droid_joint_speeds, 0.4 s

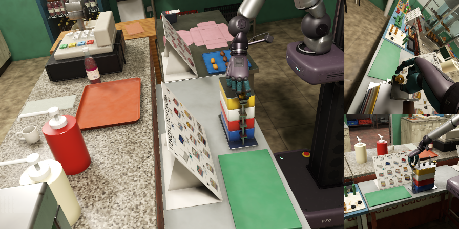R joints 0 24 30 108 32 30 -74, 439 281 251, 0 0 -100, 27 96 0, 10, tips -1 28 124, 32 63 125, 7 43 71, -10 40 64, -21 40 57. Torso joints 757. Base. Camera 688 1254 872, 1 -83 -56, -99 7 -13

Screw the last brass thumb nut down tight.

[0.00, 0.00, 0.00, 0.00, 0.00, 0.00, 0.00, 1.00, 0.032, 0.021, -0.001, -0.018, -0.027, -0.007, 0.000, 0.000, 0.000, 0.000, 0.000, 0.000, 0.000, 0.000, 0.000, 0.000, 0.000, 0.000, 0.000]
